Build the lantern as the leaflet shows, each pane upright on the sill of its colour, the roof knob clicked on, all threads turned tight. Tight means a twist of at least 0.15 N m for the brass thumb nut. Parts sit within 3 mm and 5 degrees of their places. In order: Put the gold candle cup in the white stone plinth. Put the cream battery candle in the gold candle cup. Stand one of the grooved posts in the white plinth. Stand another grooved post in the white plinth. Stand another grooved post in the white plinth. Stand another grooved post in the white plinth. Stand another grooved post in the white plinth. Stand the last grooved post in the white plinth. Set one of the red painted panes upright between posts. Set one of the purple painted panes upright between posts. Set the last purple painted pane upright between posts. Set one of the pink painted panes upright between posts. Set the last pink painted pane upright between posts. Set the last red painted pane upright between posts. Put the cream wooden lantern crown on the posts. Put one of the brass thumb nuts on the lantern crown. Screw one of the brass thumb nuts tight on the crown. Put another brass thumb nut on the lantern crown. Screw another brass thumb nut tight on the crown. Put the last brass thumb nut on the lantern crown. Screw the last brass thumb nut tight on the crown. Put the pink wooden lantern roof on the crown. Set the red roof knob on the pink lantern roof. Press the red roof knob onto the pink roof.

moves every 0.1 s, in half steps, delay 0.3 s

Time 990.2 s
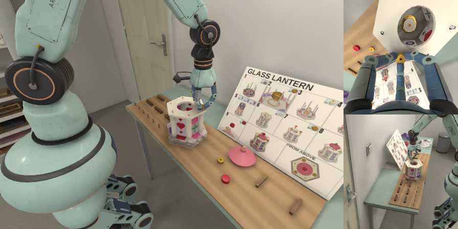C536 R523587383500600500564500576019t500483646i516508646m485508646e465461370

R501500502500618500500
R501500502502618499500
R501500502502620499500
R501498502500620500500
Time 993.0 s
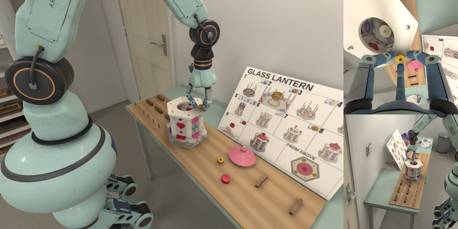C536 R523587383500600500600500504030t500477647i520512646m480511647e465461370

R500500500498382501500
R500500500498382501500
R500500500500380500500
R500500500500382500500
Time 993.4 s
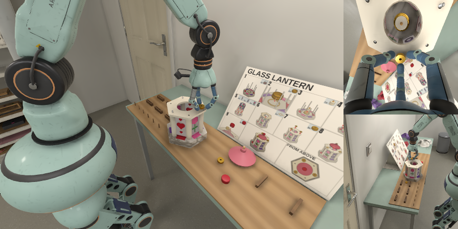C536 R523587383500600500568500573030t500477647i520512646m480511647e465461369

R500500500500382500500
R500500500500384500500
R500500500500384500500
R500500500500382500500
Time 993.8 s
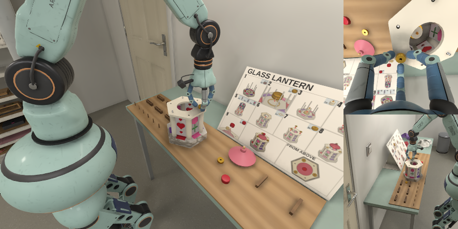C536 R523587383500600500484500599030t500477647i520512646m480511647e465461370

R500500500500382500500t500506500i496498501m505498500
R500500500499382498500
R500500500499408498500t500506500i496498500m505497500
R500500500500456500500t500506500i495497500m505497500
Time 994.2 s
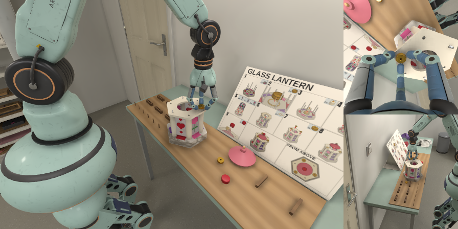C536 R523587383499600500413499549030t500477647i520512646m480511647e466462370

Rt500503498i497497498m503498498
Rt500508496i491493495m510495495
Rt500512493i485490491m515492491
R500500500500528500500t500514493i484489490m517491490
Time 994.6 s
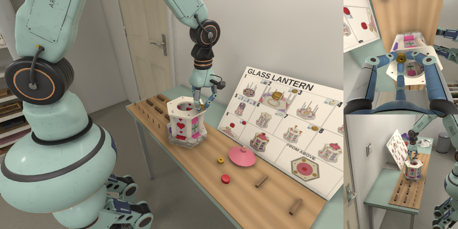C536 R524587383500600500400500498021t500483648i517511648m484509648e465462370

R500498500500574500500i484489491
R500498500500606500500t500513494m515490491
R500498500500618500500
R500498500500618500500i484491491
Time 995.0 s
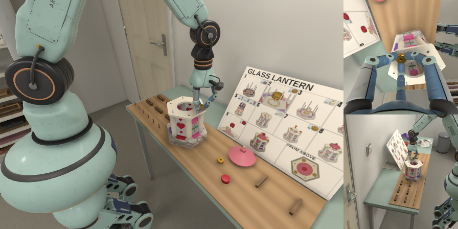C536 R524588383500600500403500524018t500484646i516509646m486510646e466462370

R500498500500618500500
R500498500500618500500
R498498501500618500500
R498498501500618500500
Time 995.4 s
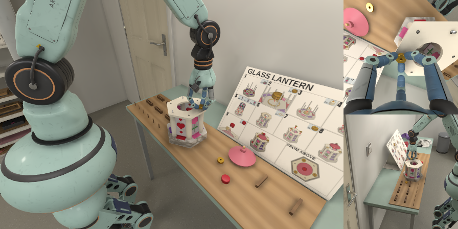C536 R524588383500600500448500586018t500484646i516509646m486510646e466462370

R500498500500618500500m514489491
R500498500500618500500
R500498500502618499500
R500498500502620499500
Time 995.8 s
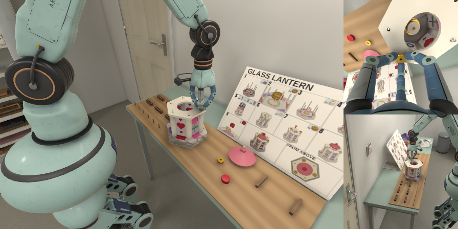C536 R523588383500600499535501594018t500484647i516509646m486509646e465462370

R501498502500618500500
R501498502500618500500
R501498502500618500500
R500498500500618500500
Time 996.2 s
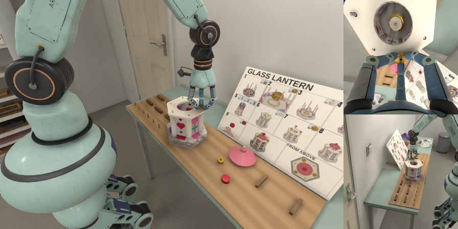C536 R523588383500600500598500520018t500483647i515509646m485509646e466462370

R500498500500618500500
R500498500500618500500
R500498500499620498500
R500498500499618498500
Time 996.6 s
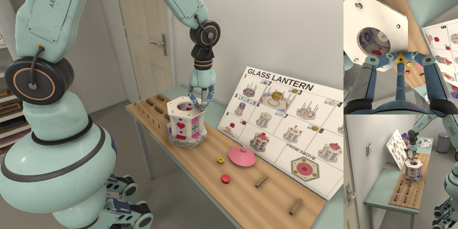C536 R523588383499600500577500436018t500483647i515509646m485509646e466462370

R500498500500618500500
R502498499500618500500
R500498500500618500500i486490492m514489492
R500498500500618500500t500507497i493495496m507494496
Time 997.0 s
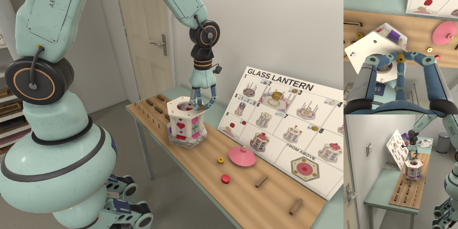C536 R523588383499600500497500400018t500483647i515509646m485509646e466462370

R500498500500618500500t500499500i499500500m501500500
R500500500500564500500t500498500i502501500m498501500
R500500500499468498500t500496500i503502500m497502500
R500500500499404498500t500496500i503502500m496502500
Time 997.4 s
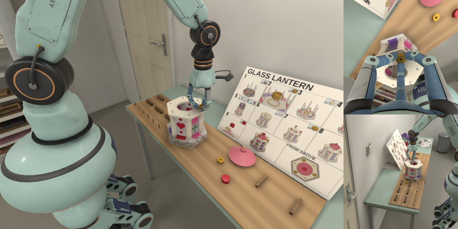C536 R523588383499600500420500440020t500483647i516509646m485509646e466462369

R500500500500384500500i503502500m497502500
R500500500498380501500t500497500i501501500m498501500
R500500500500380500500i501500500
R500500500500384500500
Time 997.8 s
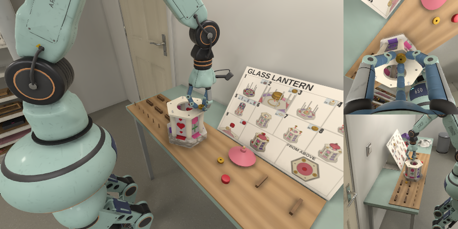C536 R523588383500600500459500409028t500478647i519512647m481511647e465461370

R500500500500382500500
R500500500500382500500
R500500500500382500500
R500500500500382500500
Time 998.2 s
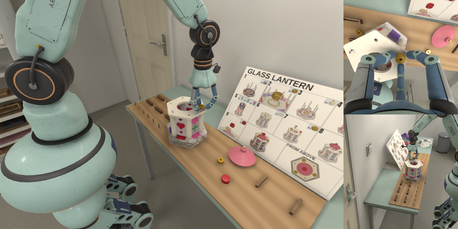C536 R523588383500600500546500411031t500476647i520512647m480512647e465462370

R500500500500382500500
R500500500500382500500
R500500500500384500500
R500500500498382501500
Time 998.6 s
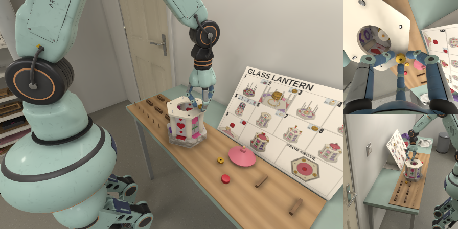C536 R523588383500600500598500482031t500476647i520512647m480512647e465461370

R500500500498382501500
R500500500500384500500
R500500500500382500500
R500500500500382500500
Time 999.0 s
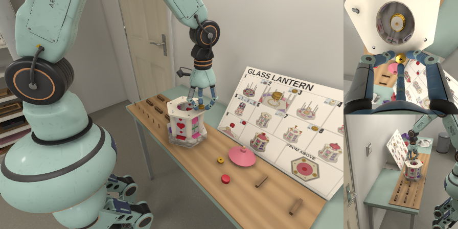C536 R523588383500600500582500557031t500476647i520512647m480512647e465462370

R500500500500382500500
R500500500500382500500
R500500500500382500500
R500500500500380500500
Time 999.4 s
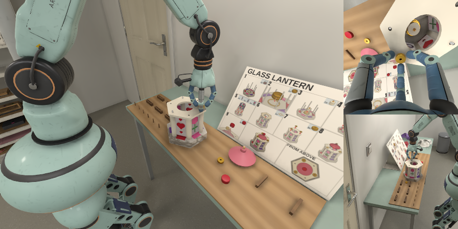C536 R523588383500600500495500600031t500476647i520512647m480512647e465462370

R500500500500382500500
R500500500500382500500t500506500i496497500m504497500
R500500500500382500500
R500500500499408498500t500506500i496498500m504497500
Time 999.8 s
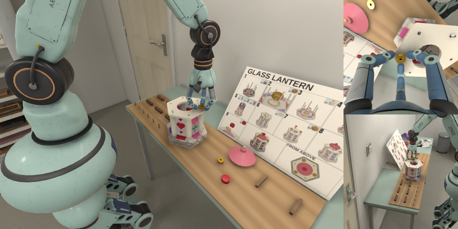C536 R523588383499600500426499567031t500476647i520512647m480512647e466462370

R500500500499456498500t500506500i495498500m505498500
Rt500501500i499500500m502499500
Rt500506497i494496497m507497497
Rt500510495i488492493m513493493
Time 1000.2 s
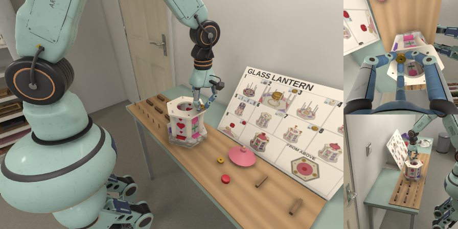C536 R523588383500600500400500499022t500482647i517510647m483509647e465462370

Rt500514493i483489490m517491490
hold
hold
R498498501i484491491
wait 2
R498498501501548502500t500518490i479488486m521488486
R498498501501600502500t500519490i477488485m523487485
R498498501500616500500
